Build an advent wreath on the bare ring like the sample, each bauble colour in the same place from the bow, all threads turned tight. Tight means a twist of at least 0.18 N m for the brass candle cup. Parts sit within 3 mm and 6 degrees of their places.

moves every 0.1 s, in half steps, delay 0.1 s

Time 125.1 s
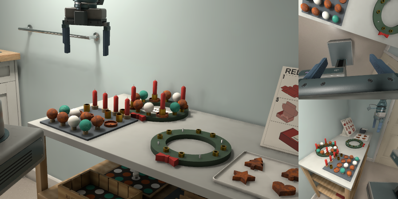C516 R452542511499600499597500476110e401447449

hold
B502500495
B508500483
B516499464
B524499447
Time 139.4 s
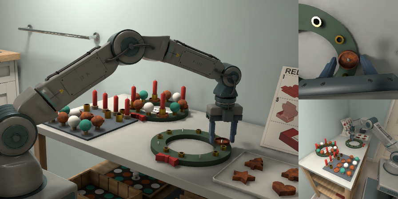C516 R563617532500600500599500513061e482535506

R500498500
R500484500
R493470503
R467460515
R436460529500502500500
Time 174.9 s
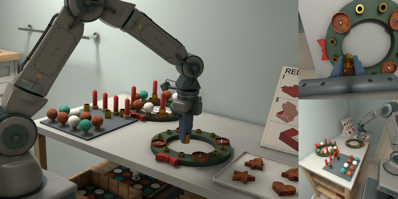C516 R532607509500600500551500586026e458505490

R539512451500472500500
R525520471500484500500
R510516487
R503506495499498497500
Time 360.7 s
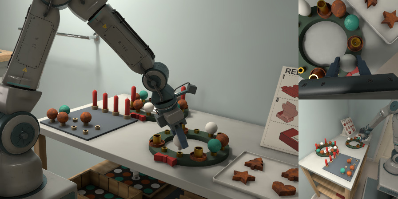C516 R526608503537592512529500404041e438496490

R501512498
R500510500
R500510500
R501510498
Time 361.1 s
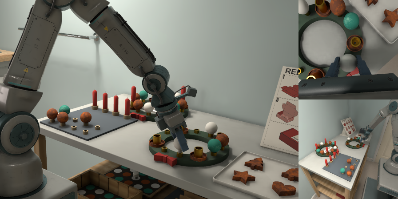C516 R527610503537592512529500404041e440497490

R500510500
R499510502
R498510499
R500508500
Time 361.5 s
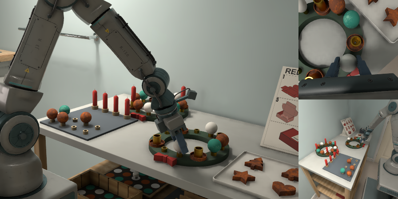C516 R526612503537592512529500404041e441497491

R500504500
hold
hold
R500502500500500500510
hold
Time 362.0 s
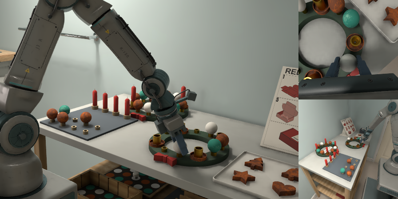C516 R526613503538592512529500404041e441497491

hold
hold
R500496500
R500484500
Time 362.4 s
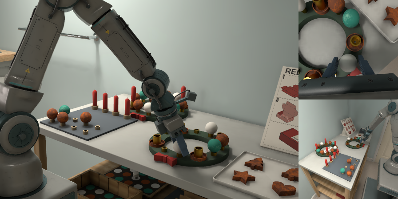C516 R526613503538592512529500404051e441497491

R498462503
R491434507
R478416517
R455420536
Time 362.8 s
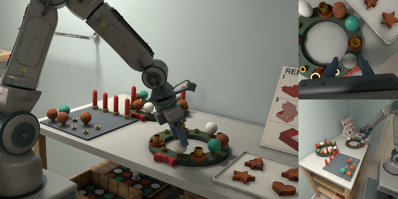C516 R525601504538592512529500404051e432494488

R433440553
R418468567499498502500
R413488571
R411500575
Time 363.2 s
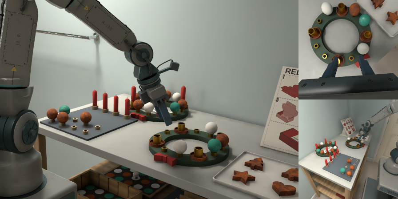C516 R509593517537592511530500405051e420490478

R408500575502500501500
R406500574
R407500573
R409500574
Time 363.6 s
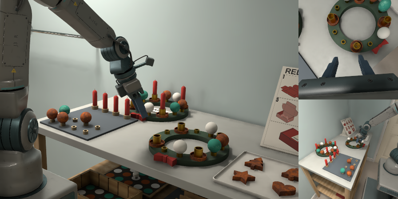C516 R490593532537592512530500405051e417490472

R408502575
R408504575501498503500
R407506573
R409510574
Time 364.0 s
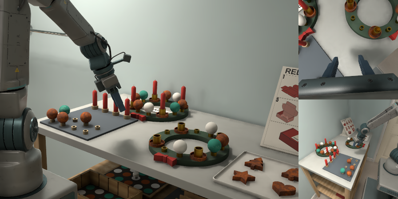C516 R471593547537592512531500405051e415490475

R409514574
R409518574500498500500
R411522570
R417524564
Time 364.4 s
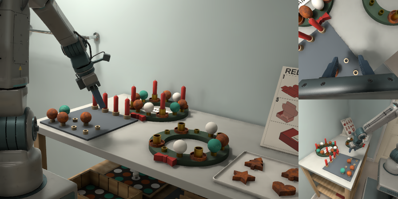C516 R453597561537592512532500405051e411491486

R431524557
R451528538
R473528521e480510533
R490518508
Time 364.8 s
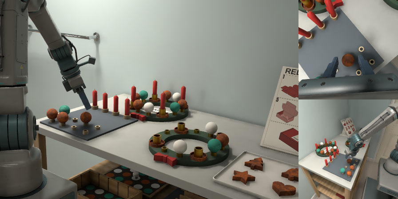C516 R442602570537592512532499405051e407493495

hold
hold
R500500500
R500504500
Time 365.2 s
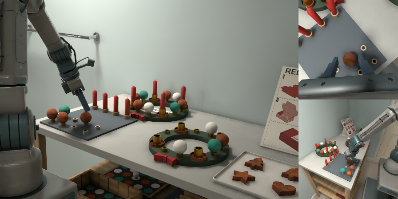C516 R442603570537592512532500405051e406494496

R505514499500498500500
R509524496
R507534497
R504538498
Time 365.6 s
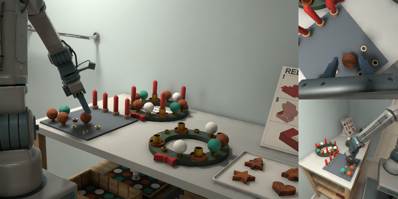C516 R443607570537592512533500405051e406495498

R500540500
R500536500
R500526500
R500514500
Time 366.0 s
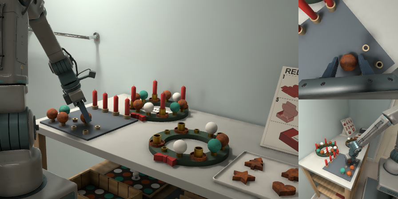C516 R443615570537592512532500405051e405497504

hold
hold
R500498500502500501496
hold
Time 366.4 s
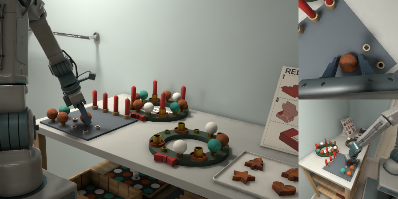C516 R443615570537592513532500405047e405497504

R501500498500500500496
hold
R500500500500500500496
hold
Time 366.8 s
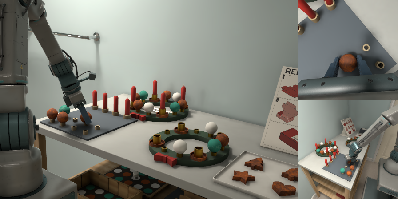C516 R443615570537592513532500405042e405497504

R500500500500500500496
hold
R500500500500500500496
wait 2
R500484500
R500466500
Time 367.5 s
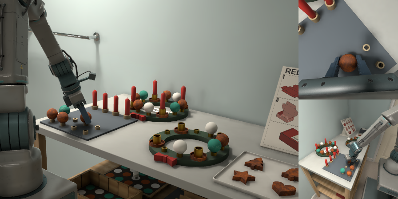C516 R443614570537592513532500405041e405496503

R501452498
R508446498
R541446494500506500500
R577450488500510500500
